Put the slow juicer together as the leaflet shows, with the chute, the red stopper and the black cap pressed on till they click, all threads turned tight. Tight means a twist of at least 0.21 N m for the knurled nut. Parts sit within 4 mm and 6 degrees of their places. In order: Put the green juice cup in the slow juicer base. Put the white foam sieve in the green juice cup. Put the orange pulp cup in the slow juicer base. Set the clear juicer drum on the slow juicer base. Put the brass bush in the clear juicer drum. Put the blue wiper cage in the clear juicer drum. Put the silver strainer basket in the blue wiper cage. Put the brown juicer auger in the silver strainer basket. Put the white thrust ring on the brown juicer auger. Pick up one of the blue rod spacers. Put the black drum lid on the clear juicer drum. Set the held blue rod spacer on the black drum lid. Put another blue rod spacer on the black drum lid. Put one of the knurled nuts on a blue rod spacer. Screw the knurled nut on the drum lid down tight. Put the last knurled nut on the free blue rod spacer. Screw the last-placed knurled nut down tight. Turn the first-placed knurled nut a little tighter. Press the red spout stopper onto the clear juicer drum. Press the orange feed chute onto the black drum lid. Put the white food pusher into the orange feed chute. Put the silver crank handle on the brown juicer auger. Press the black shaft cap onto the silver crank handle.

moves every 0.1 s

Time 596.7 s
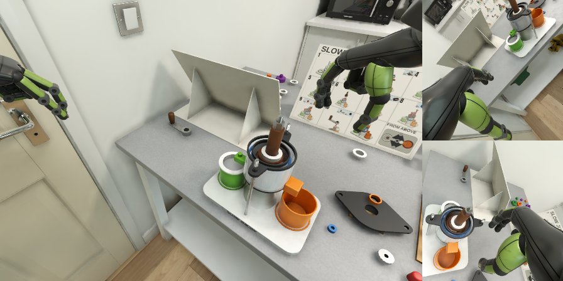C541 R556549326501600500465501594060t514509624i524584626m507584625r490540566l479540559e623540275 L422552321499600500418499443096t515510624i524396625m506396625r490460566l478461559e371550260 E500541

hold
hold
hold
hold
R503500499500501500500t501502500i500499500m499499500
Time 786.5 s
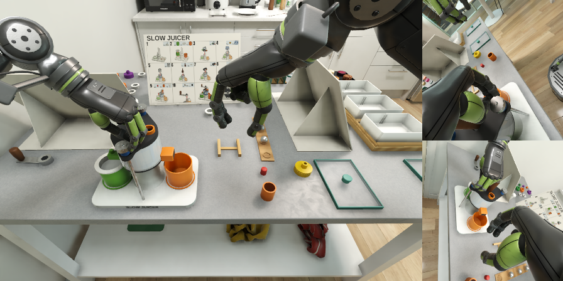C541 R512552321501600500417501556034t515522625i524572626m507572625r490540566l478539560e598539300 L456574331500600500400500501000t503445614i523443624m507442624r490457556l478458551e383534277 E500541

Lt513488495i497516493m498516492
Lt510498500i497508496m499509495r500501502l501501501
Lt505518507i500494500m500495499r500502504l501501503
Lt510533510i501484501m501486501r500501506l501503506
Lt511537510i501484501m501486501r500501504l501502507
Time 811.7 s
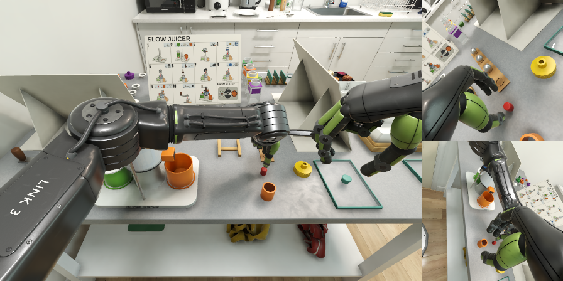C541 R549553302501600500417500557034t515522625i524572626m507572625r490540566l478539560e627547268 L542611358502600498474499403040t515481624i524426625m506426625r490460566l478461560e461550312 E500541

L499507499t500497500i500504500m500503500e501510500
L499517499i500502500m500501500l501500499e501521501
L499522499i500503500m500503500l501500500e499527499
L500520499t500497500m500501500l500500499e499526498
L500520498t500499500l500499500e500525497
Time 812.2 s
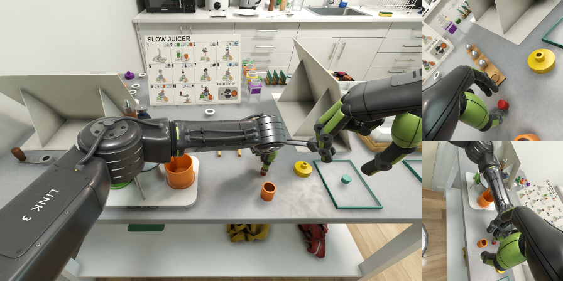C541 R549553302500600500418500557034t515522625i524572626m507572625r490540566l478539560e627547269 L542618358502600498474499403035t515478624i524429625m506428625r490460566l479461560e461560312 E500541

L499519498501501500500t500497500i500502500m500501500r500500499e502524498
L499509499t500501500i500501500m500499500r501500500e499514498
Lt500501500i500499500m500500501
Li500499500
Lm500501500r499500500
Lt500496501i500505500m500506500r499500500l500501500
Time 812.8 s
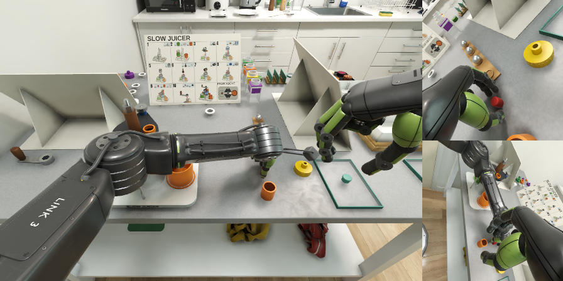C541 R549552302500600500417500557034t515522625i524572626m507572625r490540566l478539560e627547269 L542624358502600499473500404034t515477624i524429625m506429626r491460566l479460559e460566311 E500541

hold
Lt500496500i500505500m500505500
Lt500494500i500505500m500506500
Lt500494500i500505500m500506500
Li500506500m500506500
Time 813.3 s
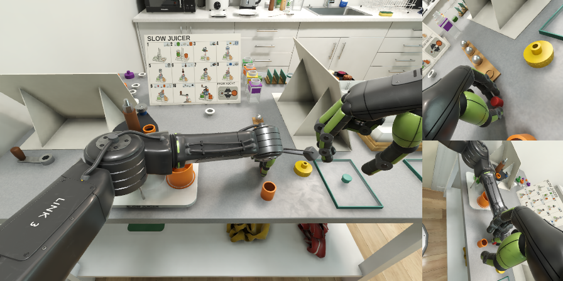C541 R549552302500600500418500557034t515522625i524572626m507572625r490540566l478539560e627547269 L542624358502600499473500404017t515470625i524437626m506438626r490460566l479461560e460566311 E500541

Lt500495500i500506500m500506500
Lt500499500i500506500m500506500
Lt500495498i499502499m500502498
Lt500490497i499502499m500502498r500499498l500499498
Lr500500497l501500497
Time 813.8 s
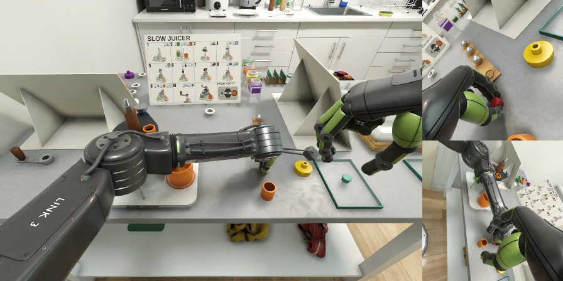C541 R549552302500600500418500557034t515522625i524572626m507572625r490540566l478539560e627547269 L542624358502600499473500404012t515468625i524441626m506441625r490460565l478461559e460566311 E500541

Li499504499m500504499r500500497l501499497
Li499505498r500500497l501499497
hold
Lt501492498m500504498r500500497l500500498
L499496499l500500498
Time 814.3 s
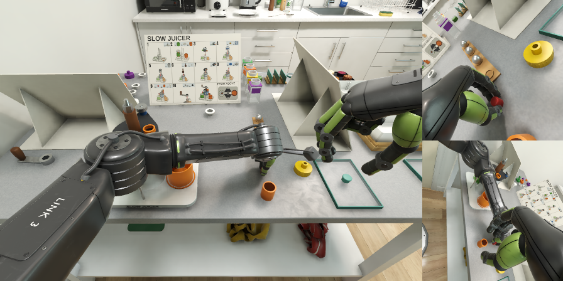C541 R549552302500600500418500557034t515522625i524572626m507572625r490540566l478539560e627547269 L542624358502600499473500404012t515468625i524441625m506441626r490460561l479460555e460566311 E500541

L499483499
L499468499r500499498l500499498
L499455499
L499447499e500470502
L499443500r500499499
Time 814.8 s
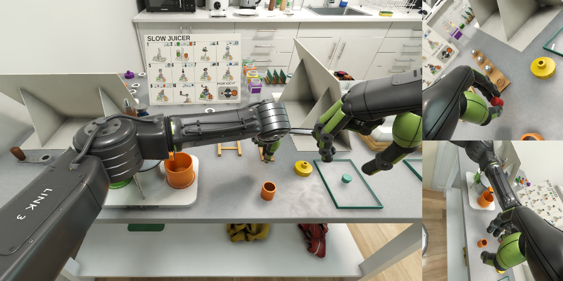C541 R549552302500600500417500557034t515522625i524572626m507572625r490540566l478539560e627547269 L542606358502600500473500404012t515468625i524441625m506442626r490459558l478459552e459556312 E500541

L499443499
L500443499e506469497
L499443499e505460494
L499443499e506460492
L499443499e508461489
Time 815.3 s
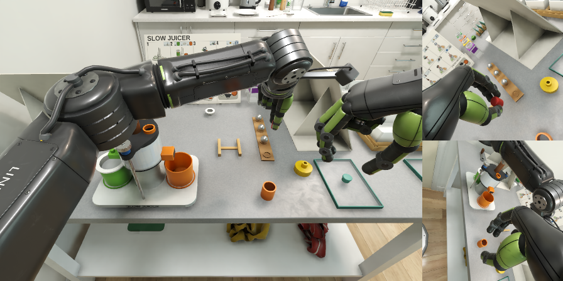C541 R549552302500600500417500557034t515522625i524572626m507572625r490540566l478539560e627547269 L542576358502600499473500404012t515468625i524441625m506442626r490458557l478459552e461537310 E500541

L499443499e509464487
R497499500 L495445499e508466486
R487499505 L484449497500499500500e496468488
R476499511 L470457497500498500500e482474492
R465499517 L455472497500497500500
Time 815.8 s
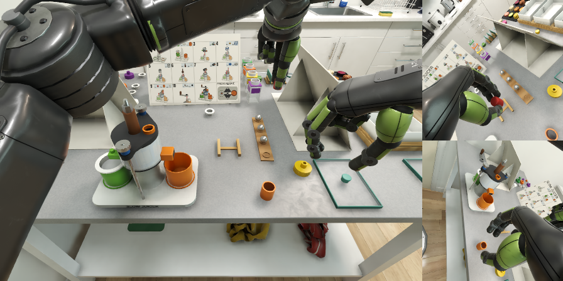C541 R544552304500600500417500556034t515522625i524572626m507572625r490540566l478539560e623546275 L535548358501600499475500403012t515468625i524441625m506442626r490458557l478459552e459519304 E500541

R458499521 L447487497500496499500
R455498522 L444495496500496499500
R456498521 L444499495500496500500
R459499520 L444499494499496501500
R462499519 L445499494499496501500
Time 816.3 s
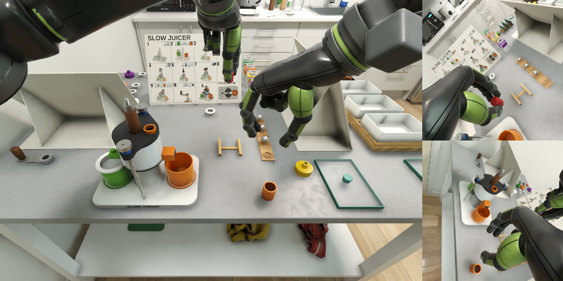C541 R522552316501600500417501556034t515522625i524572626m507572625r490540566l478539560e607541294 L507545355502600500482500402012t515468625i524441625m506442626r490458557l478459552e433519303 E500541

R469499515500501500500 L444499494500496500500
R477499510 L444499495500496500500
R487499505 L444499495499496500500
L445499495499496500500e459507482
L445499495500496501500e461506479
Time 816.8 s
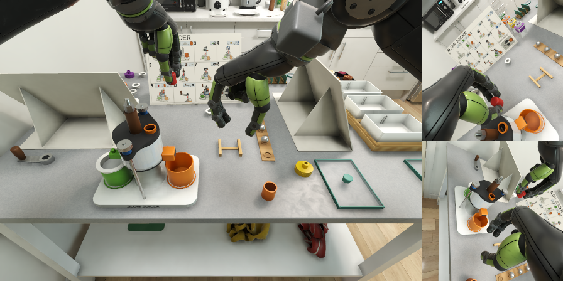C541 R512552321501600500418501557034t515522625i524572626m507572625r490540566l478539560e598539301 L477545353503600500490500401012t515468625i524441625m506442626r490458557l478459552e408523296 E500541

L445499495500496501500e464509479
L445499495499496500500e466511478
L445500495499496500500e469511477
L446505496500496500500e470514476
L450514496500497501500
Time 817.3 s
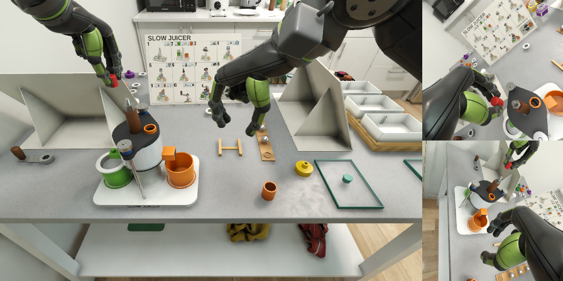C541 R512552321501600500418501557034t515522625i524572626m507572625r490540566l478539560e598539301 L447546351503600500497500400012t515468625i524441625m506442626r490458557l478459552e390529283 E500541

L463528496500498501500
L477542497500498500500
L490551498
L497554499
L501553499e493516493
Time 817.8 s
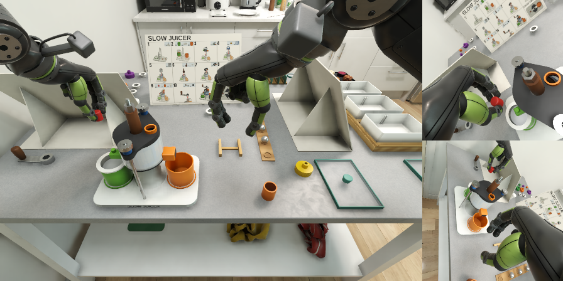C541 R512552322501600500418501557034t515522625i524572626m507572625r490540566l478539560e598539301 L435569350503600499500499400012t515468625i524441625m506442626r490458557l478459552e380542275 E500541

L501550499
L501540498
L501529498
L501514499
L501504499
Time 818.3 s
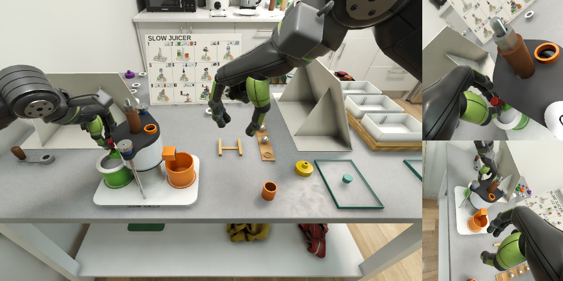C541 R512552321501600500418501557034t515522625i524572626m507572625r490540566l478539560e598539301 L435589349503600499500499400012t515468625i524441625m506442626r490458557l478459552e378548272 E500541

hold
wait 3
R502499499
R503500499 L502498500
R503500499
L502499499
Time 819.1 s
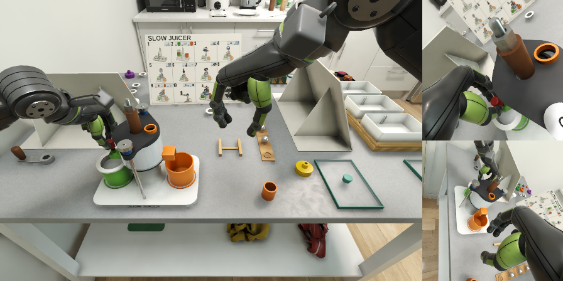C541 R513553322501600500418501557034t515522625i524572626m507572625r490540566l478539560e599540300 L436589350503600499500499400012t515468625i524441625m506442626r490458557l478459552e378548273 E500541

hold
hold
L501501499
L501503499
L501504499
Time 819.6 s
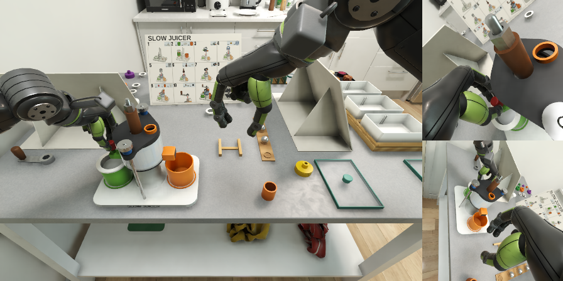C541 R513552322501600500418501557034t515522625i524572626m507572625r490540566l478539560e599540300 L436590350503600499500499400012t515468625i524441625m506442626r490458557l478459552e378549273 E500541

L500504499
L500504499
L501504499
hold
hold
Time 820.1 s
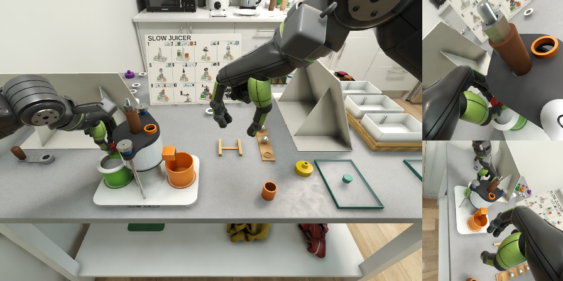C541 R513552322501600500418501557034t515522625i524572626m507572625r490540566l478539560e599540300 L436592350503600499500499400012t515468625i524441625m506442626r490458557l478459552e378550273 E500541

hold
L501500499t501487496i499506498m499506497
L500502499t502480493i499509497m499510496r500499500
L500504499t502479493i499510497r500499499
L501504499m500509496l500499499
L501505499
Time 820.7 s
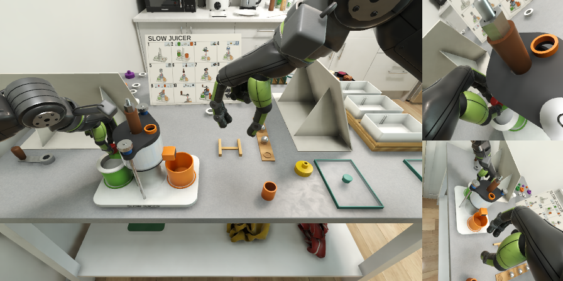C541 R513552322501600500418501557034t515522625i524572626m507572625r490540566l478539560e599540301 L436593350503600500500500400009t516466624i525442625m505443625r490457557l478458552e378550273 E500541

L501506499
L501508499
L501508499
L501508499
hold
hold
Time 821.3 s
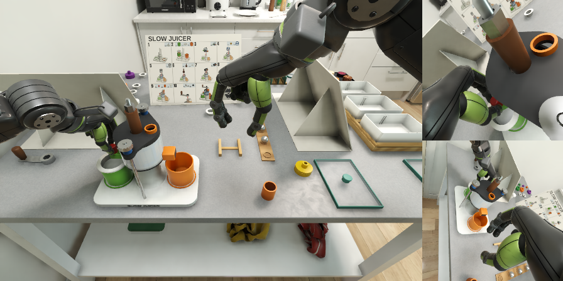C541 R513552322501600500418501557034t515522625i524572626m507572625r490540566l478539560e599540301 L436594350503600501500501400009t516467624i525442625m506443625r490457557l478458551e378550273 E500541

L501502499
L501496499
L501495499
L501496499
hold
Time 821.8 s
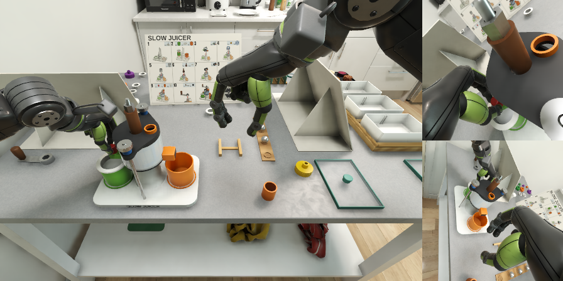C541 R513552322501600500418501557034t515522625i524572626m507572625r490540566l478539560e599540300 L436593349503600499500499400010t516467624i525442626m506442625r490457557l478458551e378550272 E500541

hold
Rt500495500i500505500m500505500 Lt501485495i498507497m500507497
Rt500492500i500508500m500508500 Lt500495499i499503499m500502499
Lt500501500i500499500m500499500
Lt500503500i500497500m500497500
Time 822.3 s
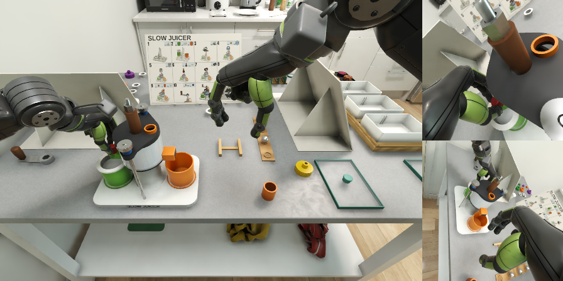C541 R513552321501600500418501557049t515515625i524579626m507579625r490540566l478539560e599540300 L436593350503600500500500400013t515469625i525440626m506441626r490457557l478458551e378550272 E500541

Lt500504500i500495500m500495500
Lt500511499i500488499m500487499r500501502l501502502
R501499499 Lt500508500i499490500m500490500r500502507l500501503
Li499494500r500502506l500502505
Lr500501503l500501503
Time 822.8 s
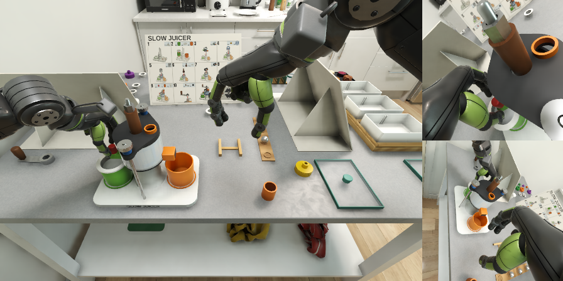C541 R513552322501600500418501557050t515514625i524579626m507580625r490540566l478539560e599540300 L436593350503600500500500400034t515478625i524429625m506429625r490460563l478460555e378550272 E500541

Lt500499500r500500502
R502501499 L500497498m501500500r500500502l500500502
R508509503500503501500 L497488496500503500500
R515520508500506501500e516511491 L493478493500506500500r500500502
R522529511499509500500 L485473487500511501500l501500502
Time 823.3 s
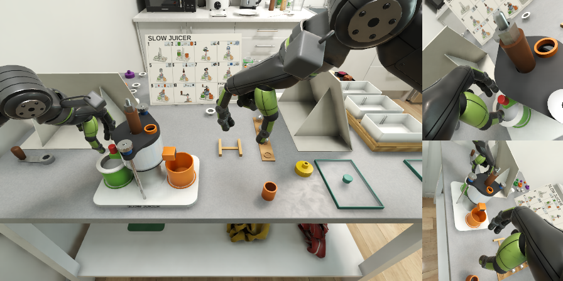C541 R516557323500600500421501561050t515514625i524579626m507580625r490540566l478539560e602542298 L434588348503600499495499400033t515477625i524429625m507429625r490460565l478460558e377549270 E500541

R527534512499511501500 L479473481500516501500
R529537513500512501500 L475474479500519500500
R528538514500511501500 L475474479500519500500
R528538514500511501500 L475474480501519501500
R529538515500512501500 L476474480500519501500
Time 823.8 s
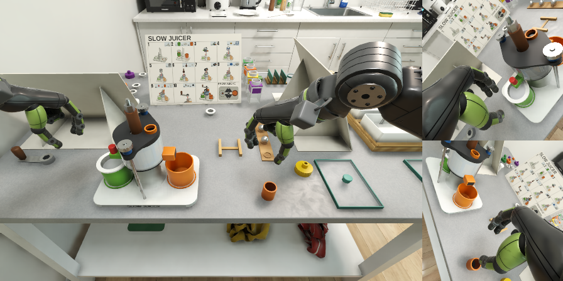C541 R532579332499600499437500577050t515514625i524579626m507580625r490540566l478539560e615554289 L419573337501600499460500408033t515477625i524429625m507429625r490460566l479460559e371549256 E500541

R528538514500512500500 L475475479500519501500
R526538513499511500500 L475474479500519501500
R520540510500508500500 L475474479500519501500
R513541506500505500500 L475475479500519501500
R506534502e505509492 L476475480500518501500
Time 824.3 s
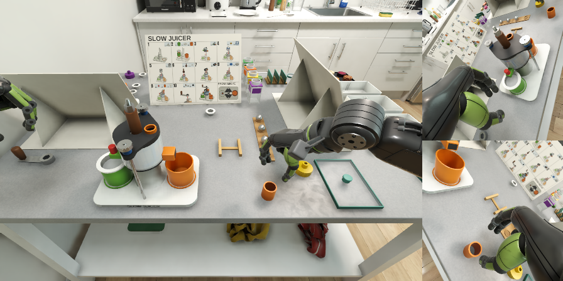C541 R542602338498600497449501586050t515514625i524579626m507580625r490540566l478539560e621564280 L406560326500600500430500428033t515477625i524429625m507429625r490460566l479460559e369548249 E500541

R502524500e503506495 L477476481500517501500
R501512499 L481480484500514501500
L487486488500511501500
L494493493
hold
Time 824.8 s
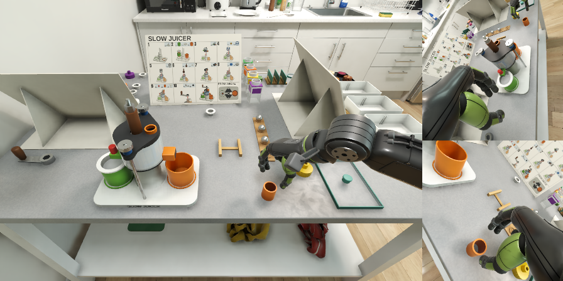C541 R542607338498600498449501586050t515514625i524579626m507580625r490540566l478539560e622566279 L398553320499600500418500443033t515477625i524429625m507429625r490460566l479460559e369547249 E500541

L501498499499500500500
hold
hold
R501508499
R501517499
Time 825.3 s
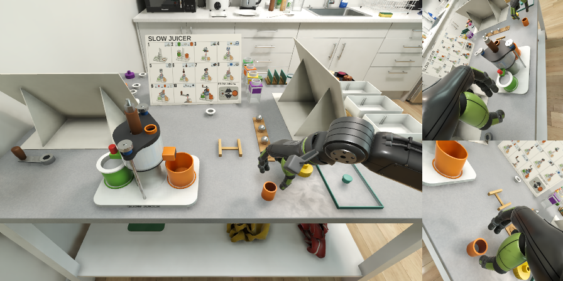C541 R542609338498600498449501586050t515514625i524579626m507580625r490540566l478539560e622566279 L398552320500600499418499443033t515477625i524429625m507429625r490460566l479460559e370547250 E500541

R501522499
R501521499
R500520499
R500518499501500501500
R501511499
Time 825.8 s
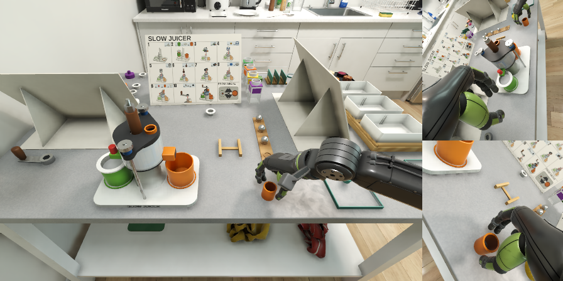C541 R542620337498600498449500586050t515514625i524579626m507580625r490540566l478539560e621571278 L398552320500600499418499443033t515477625i524429625m507429625r490460566l479460559e370547250 E500541

hold
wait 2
Rt500508500i500495500m499495500
hold
Rt500507500i500495500m500495500
Rt500505500i500494500m500495500
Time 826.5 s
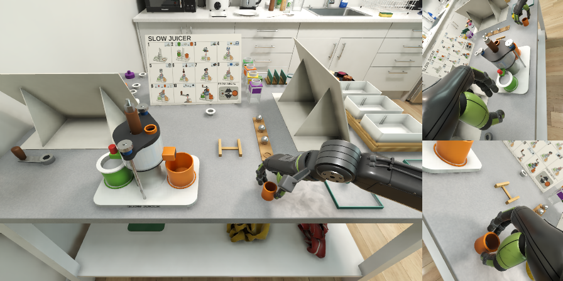C541 R542620338498600498449500586038t515522625i524575626m506575625r490540566l478539560e621571277 L398552320500600499418499443033t515477625i524429625m507429625r490460566l479460559e370547250 E500541

Rt500505500i500494500m500495500
Rt500505500i500494500m500495500
Rt500500499i500499499m500498500
Rt501507498i499496499m500498499r500500499
Rt501514496i499494498m500495498r500500497l501500497
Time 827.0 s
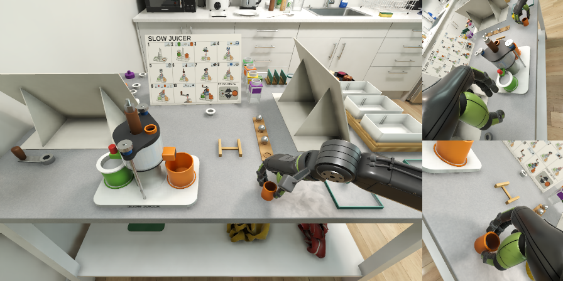C541 R542620338498600498449500586032t515523624i524570625m506571625r490540566l478539560e621571277 L398553320500600499418499443033t515477625i524429625m507429625r490460566l479460559e370547250 E500541

Rt502519495i499491498m500493497
Rm500493498r500500497
Rr500500497l501500498
Rl501501498
Rr500500497l500500498
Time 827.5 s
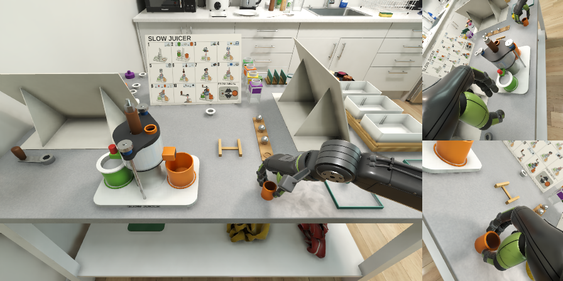C541 R542620338498600498449500586029t515526624i524570625m506570625r490540561l479540555e621571277 L398552320500600499418499443033t515477625i524429625m507429625r490460566l479460559e370547250 E500541

Rl500500498
R500491499r500501497l500500498
R501478499
R501465499r500501498l500501498
R500455499
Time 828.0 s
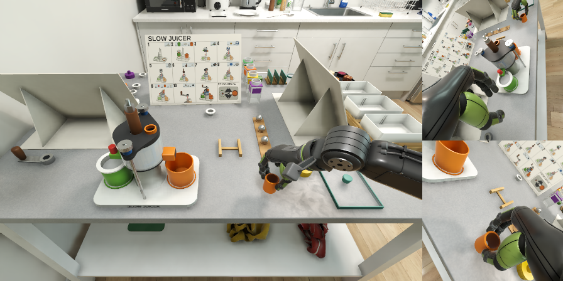C541 R542610338498600499449500586029t515526624i524570625m506570625r490541558l479540552e622568278 L398552320500600499418499443033t515477625i524429625m507429625r490460566l479460559e369547250 E500541

R497450500500501500500r500501498e497480510
R492449500e494478514
R483453502500502500500r499501499l500501499
R472458504500504500500
R464464505500505500500
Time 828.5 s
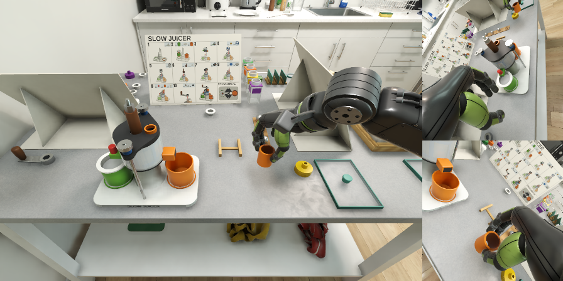C541 R533585340497600499453500588029t515526624i524570625m506570625r490542556l478542551e615558288 L398552320499600499418499443033t515477625i524429625m507429625r490460566l479460559e369547250 E500541

R459470506500505500500
R456474506500505500500
R456476506501506500500
R456476506501506500500e455479526
R456477506501506500500e453478522
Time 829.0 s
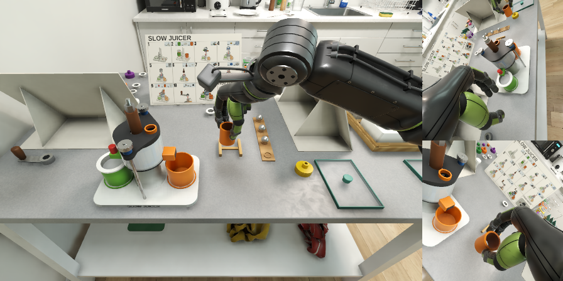C541 R509571343498600499463500593029t515526624i524570625m506570625r490542556l478542551e593548305 L398552320499600499418499443033t515477625i524429625m507429625r490460566l479460559e370547250 E500541

R454479506501506500500e452478518
R453483507501506500500
R452489507501506500500
R451495507501506501500
R452499507501507501500
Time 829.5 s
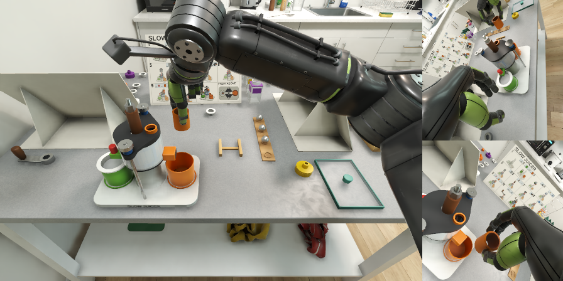C541 R482565348498600500474499597029t515526624i524570625m506570625r490542556l478542551e566539312 L398552320499600499418499443033t515477625i524429625m507429625r490460566l479460559e370547250 E500541

R453502506501507500500
R459502505501505500500e455491497
R469502504501504501500e468486494
R482501502501503501500e480489495
hold
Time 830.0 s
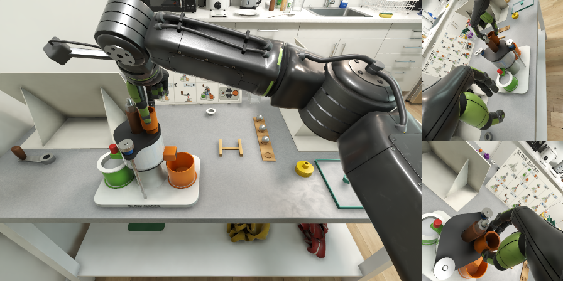C541 R465567350498600501482499598029t515526624i524570625m506570625r490542556l478542551e546534311 L399552320500600499418499443033t515477625i524429625m507429625r490460566l479460559e370547250 E500541

R501498500
R502499500
hold
R502500499500500502500
R505502499500500506500
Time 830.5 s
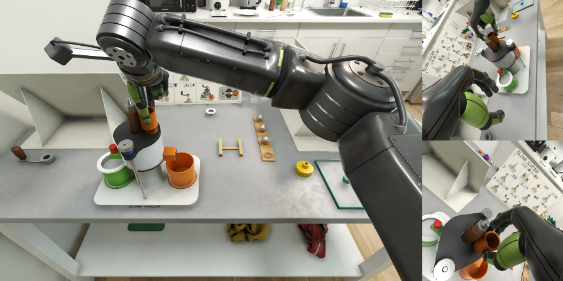C541 R465567350496600501482498598029t515526624i524570625m506570625r490542556l478542551e546535311 L399552320500600499418499443033t515477625i524429625m507429625r490460566l479460559e370547250 E500541

R508503500500500509500
R509503499500500509500
R506502499500499507500
R502503499t502516496m500492497r500501500
R499502499500500501500
